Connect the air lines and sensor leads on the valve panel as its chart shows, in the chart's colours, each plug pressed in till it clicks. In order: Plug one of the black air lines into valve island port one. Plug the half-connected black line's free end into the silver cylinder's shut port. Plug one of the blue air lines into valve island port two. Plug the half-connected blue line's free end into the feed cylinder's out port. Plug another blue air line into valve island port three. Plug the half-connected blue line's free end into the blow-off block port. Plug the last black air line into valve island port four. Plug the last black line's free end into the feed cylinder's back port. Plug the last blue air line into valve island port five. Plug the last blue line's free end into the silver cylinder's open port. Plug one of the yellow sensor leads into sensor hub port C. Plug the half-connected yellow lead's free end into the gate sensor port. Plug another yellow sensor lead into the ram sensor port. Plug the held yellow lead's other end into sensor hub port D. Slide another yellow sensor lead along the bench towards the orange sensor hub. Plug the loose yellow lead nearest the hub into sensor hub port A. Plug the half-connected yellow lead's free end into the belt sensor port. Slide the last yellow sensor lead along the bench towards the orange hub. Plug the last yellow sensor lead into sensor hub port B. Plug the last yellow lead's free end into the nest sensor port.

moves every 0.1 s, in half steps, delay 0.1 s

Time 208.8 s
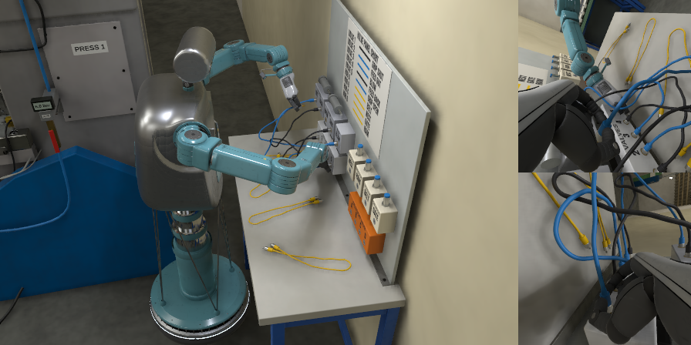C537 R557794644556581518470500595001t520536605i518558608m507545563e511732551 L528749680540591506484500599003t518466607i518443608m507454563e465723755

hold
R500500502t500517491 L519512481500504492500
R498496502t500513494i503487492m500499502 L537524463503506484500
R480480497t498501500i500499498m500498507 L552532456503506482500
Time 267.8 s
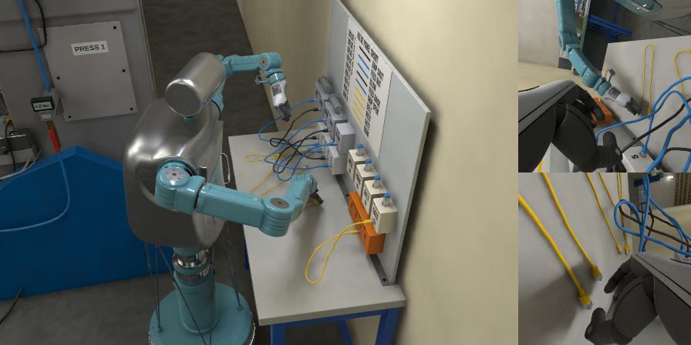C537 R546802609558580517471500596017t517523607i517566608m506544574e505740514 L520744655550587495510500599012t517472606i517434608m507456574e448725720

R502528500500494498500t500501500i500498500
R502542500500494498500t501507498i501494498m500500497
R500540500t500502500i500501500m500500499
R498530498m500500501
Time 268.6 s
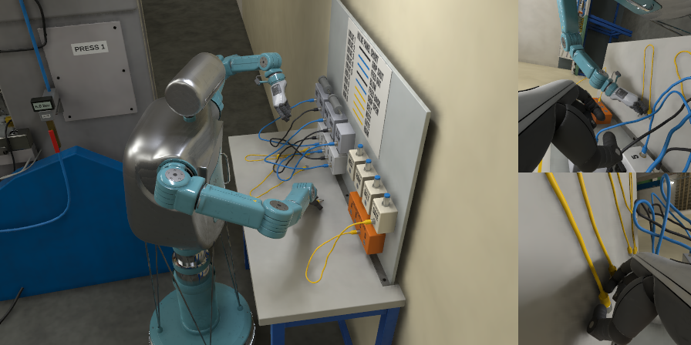C537 R546810609559579519468500595011t517528606i518565607m506543574e504744516 L520744654550587495510500599012t517472606i517434608m507456574e448725720

hold
R500504500500500500500i501496500
Rt501502500i501496501
Ri500496501
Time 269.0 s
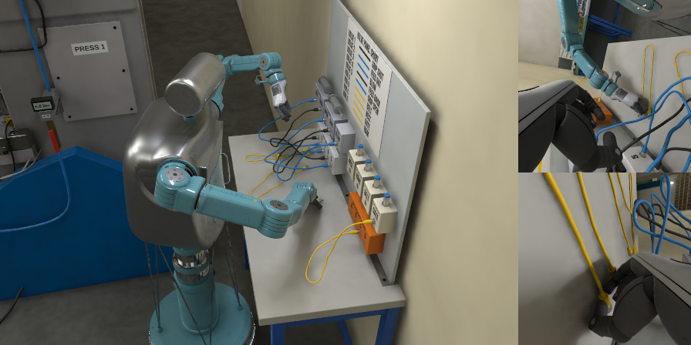C537 R546810609559579520468500595005t517533606i518562607m506543574e504744516 L520744655550587495510500599012t517472606i517434608m507456574e448725720

Rt500502500i500496500
R502504496t500501499i500498499m500500499
Rt501508495i502492495m500500497
Rt502515491i503486491 L500500500
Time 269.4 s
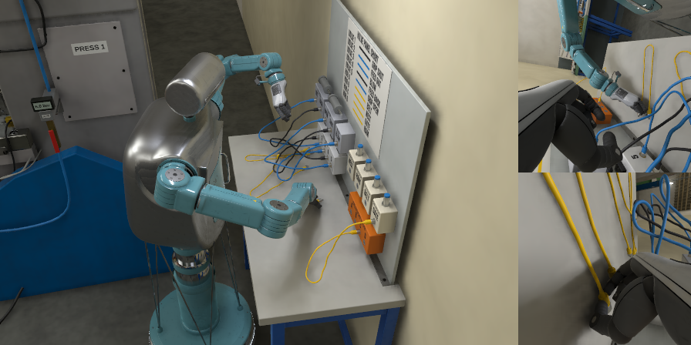C537 R546810610558579520468500595003t517534606i518559608m506543574e504744516 L520744655550587495510500599012t517472606i517434608m507456574e448725720

R500500498t502516491i503485491m500500497
R496480498t502517491i503483491m500500497
R492456496m500500497
R492440496t501514493i502486493m500500497
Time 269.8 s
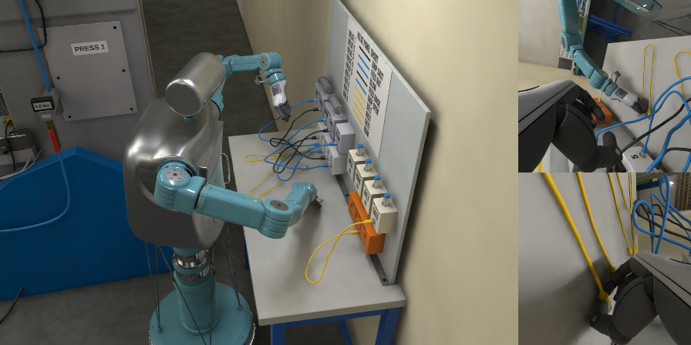C537 R546809609558579519468500595002t518534606i519559607m506543570e504743515 L520744655550587495510500599012t517472606i517434608m507456574e447725720

R492444498t501510495i502490495m500500497
R494466500t501507496i499493495m500500497
R498486500t502506497m500500497
R500498500m500500497
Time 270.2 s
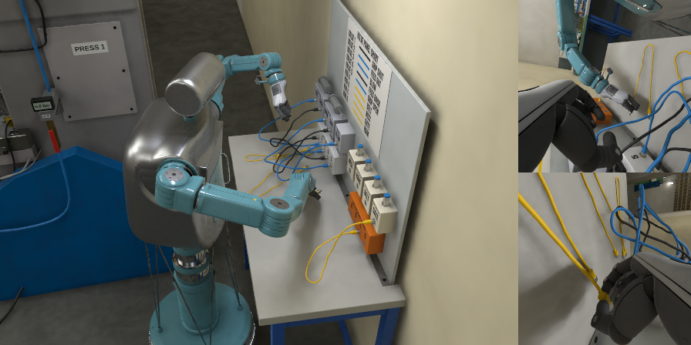C537 R544799609559579519468500595001t517535606i520558608m506544566e505738512 L520744655550587495510500599012t517472606i517434608m507456574e447725720

hold
Rm500501498
R500482500500500502500
R500450500500502502500
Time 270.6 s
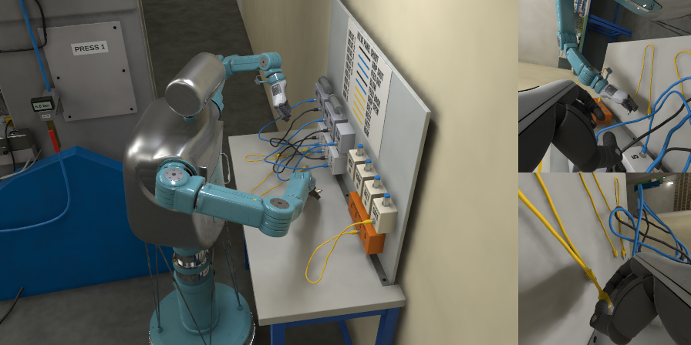C537 R544798609559579519468500595002t518534606i518558607m506544563e505738512 L520744655550587495510500599012t517472606i517434608m507456574e447725720

R502416500500504504500
R500398500498504506500e508428494
R500388500498504506500t501508496i502492495e506422496
R500386500498504506500t501507497i502493496e502426498
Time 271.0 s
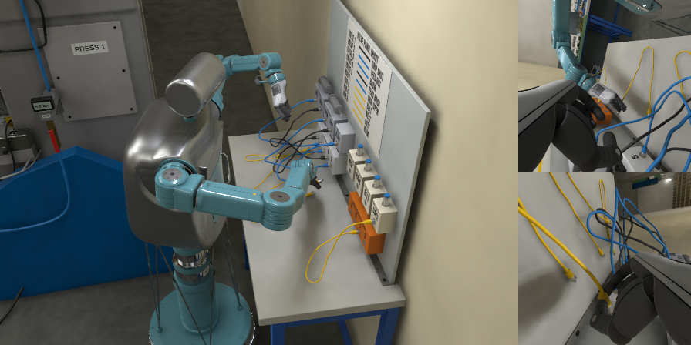C537 R544783608557580518470500595002t518534606i518558607m506545563e506728511 L520744655550587495510500599012t517472606i517434608m507456574e447725720

R500386500498504506500e498434498
R502386500498504506500i501493496e496436502
R502386502500504506500e494440504
R500384504500504506500
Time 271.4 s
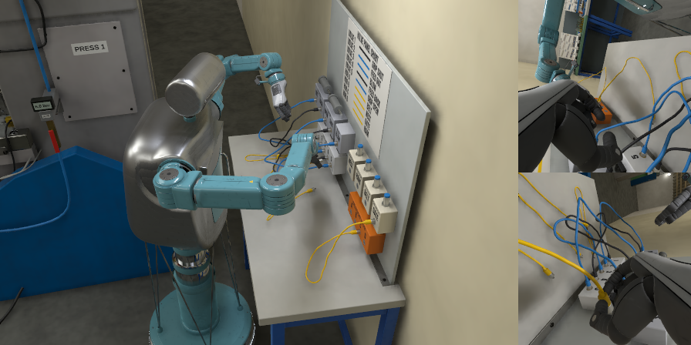C537 R544760608554583515473500596002t518534606i519558607m506545563e506714510 L520744655550587495510500599012t517472606i517434608m507456574e447725720

R500386504498504504500
R500386506498506504500
R500386508498506506500e487442526
R500386508500504506500e485440529
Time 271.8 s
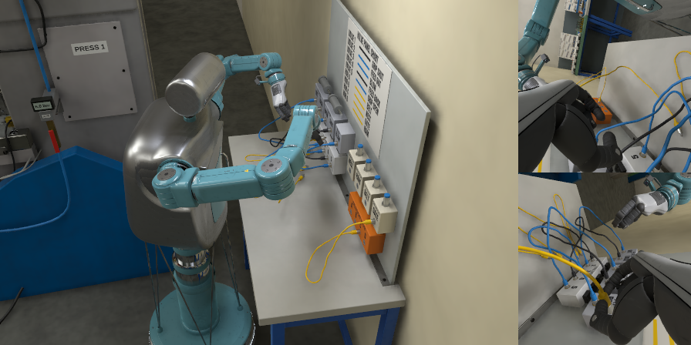C537 R544736609552585513476500597002t518534606i519558607m506545562e504702513 L520744655550587495510500599012t517472606i517434608m507456574e447725720

R500386508500504506500
R500388508498506506500t501508496i501492495
R500386510
R498386510498504504500t501510495i502490494e468438555
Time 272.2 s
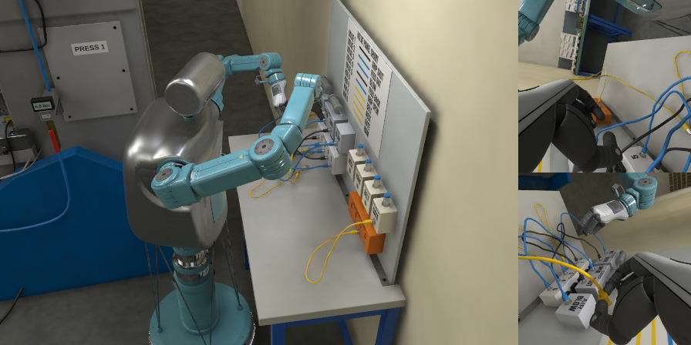C537 R544712610548587510479500598002t518534606i519558607m506545562e501691521 L520744654550587495510500599012t517472606i517434608m507456574e447725720

R498388508500506506500t501512494i502488493e456428560
R498388508500506506500t501513493i502487492e443426574
R476400505500504504500t501515492i503485491e446438556
R442422498500504502500t501517491i503484490e458448508
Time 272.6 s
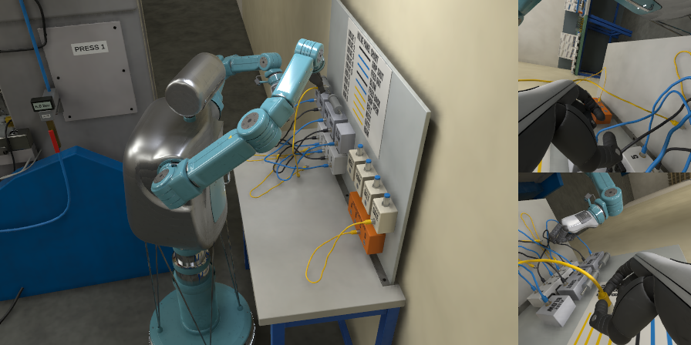C537 R543689612545589508482500598002t518534606i518558607m506545562e493677534 L520744655550587495510500599012t517472606i517434608m507456574e447725720

R424464489500504502500t501515492i503485491m500501500e476464457
R426508485t501511495i502489493m500501499e493482432
R446544488t501510495
R472564493t501512494i503488492
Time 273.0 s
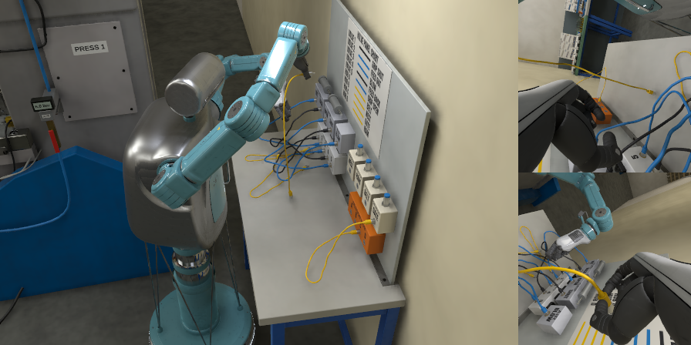C537 R529680611544590507484500599002t518534606i518558608m506545562e487669529 L520744654550587495510500599012t517472606i517434608m507456574e447725720

R492572490t501514493i503486491m500500501
R503574478t501516491i503485489
R510572454t502516491i503484489
R517568431t501515492i502485490e509530422
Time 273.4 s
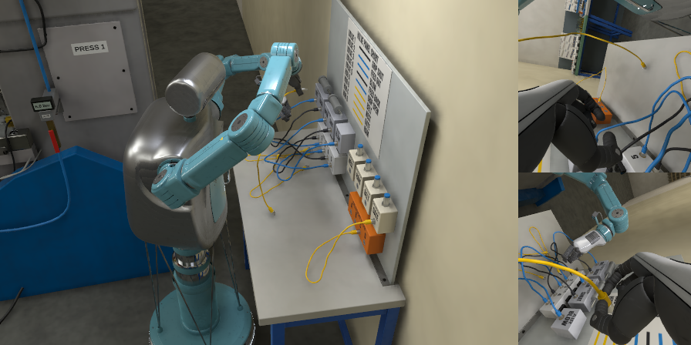C537 R526694608544590507485500599002t518535606i519558608m506545562e490673518 L520744655550587495510500599012t517472606i517434608m507456574e447725720

R521566413t502516491i503484489e503534414
R521566409e499540412
R521566409t501514492i502485490
R521566409t501516491i503484489
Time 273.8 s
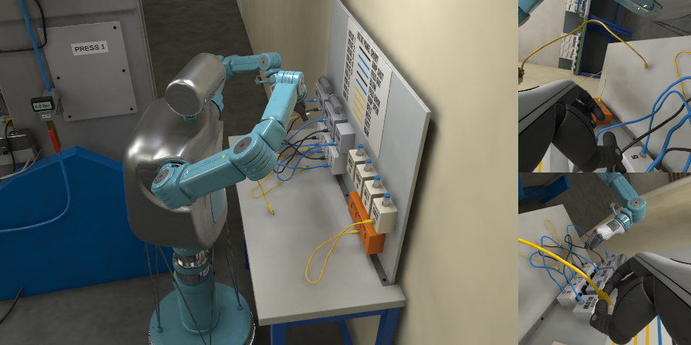C537 R530709592544590507484499599002t518535606i519558608m506545563e491681500 L520744655550587495510500599012t517472606i517434608m507456574e447725720

R521564409t501515492i502485490
R523564409t501513494i501487491e483550429
R521562415t501508497i501490494m500500499e478542439
R517556425t501505498i500492495
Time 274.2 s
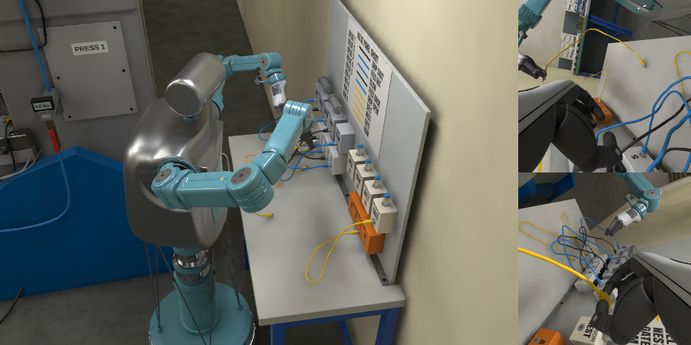C537 R534722573544590508484499599002t517535605i520558608m506545563e488692484 L520744655550587495510500599012t517472606i517434608m507456574e447725720

R512538446
R507518474
hold
hold
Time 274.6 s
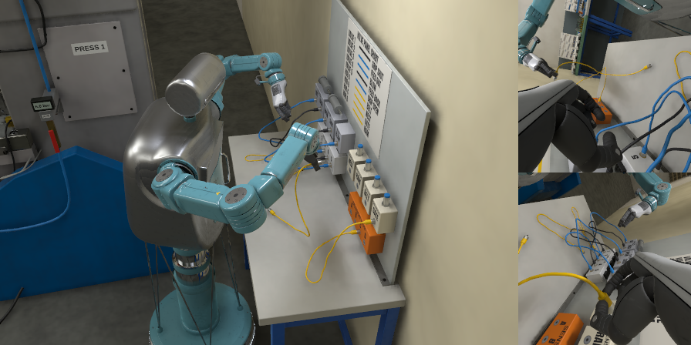C537 R537730561544590507484499599002t517534606i518558608m506545562e485698476 L520744654550587495510500599012t517472606i517434608m507456574e447725720

hold
hold
hold
hold
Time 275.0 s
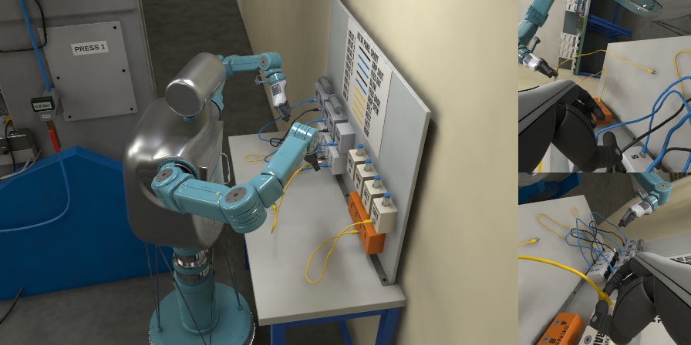C537 R537730561543590507484500599002t517534606i518558608m506545562e485698476 L520744655550587495510500599012t517472606i517434608m507456574e447725720

hold
hold
hold
hold
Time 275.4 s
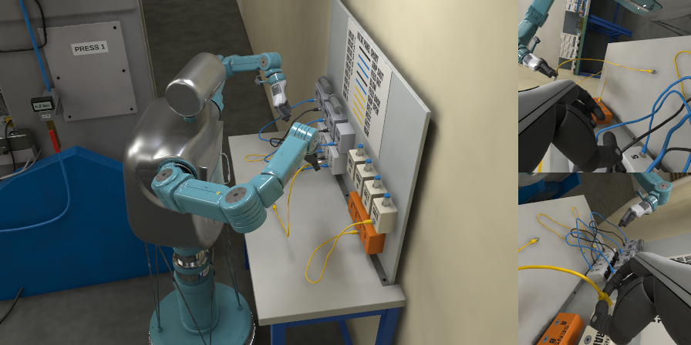C537 R537730562543590507484500599002t517534606i518558608m506545562e485698476 L520744655550587495510500599012t517472606i517434608m507456574e447725720

hold
hold
hold
L513502470500498500500
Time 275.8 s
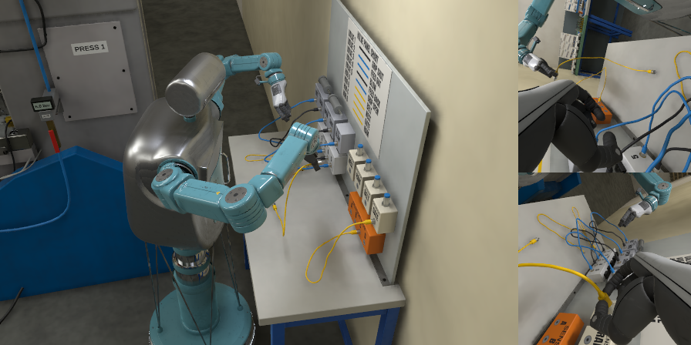C537 R537730562543590507484500599002t517534606i518558608m506545562e485698476 L520744655550587495510500599012t517472606i517434608m507456574e447725720

L528506439500494500500
L541510413500492500500
L546510404500492498500
L546510400500492498500
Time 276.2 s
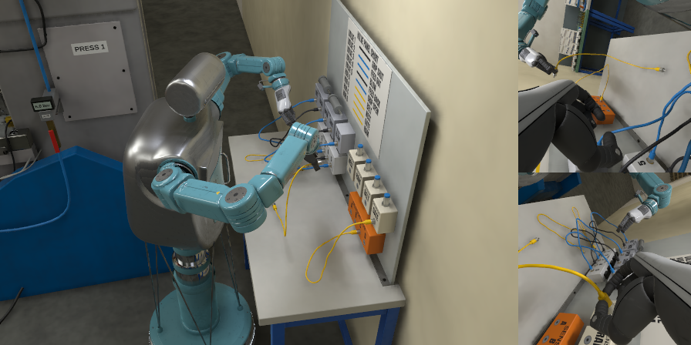C537 R537730562543590507484500599002t517534606i518558608m506545562e485698476 L525745644550587497507500600012t517472606i517434608m507456574e457720719

L548510400500490498500e608452456
L548510398498488498500
L544514398498486498500
L530526403500472498500
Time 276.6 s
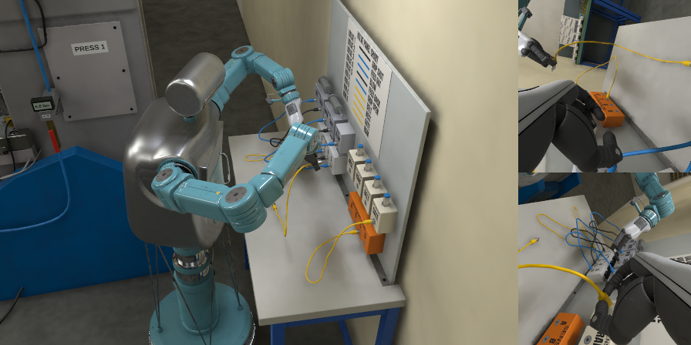C537 R537730562543590507484500599002t517534606i518558608m506545562e485698476 L535747624550586501500499600012t517472606i517434608m507456574e480711710

L513538412502456496500
L490546436500446496500
L475548463500440494500
L465548483500436494500
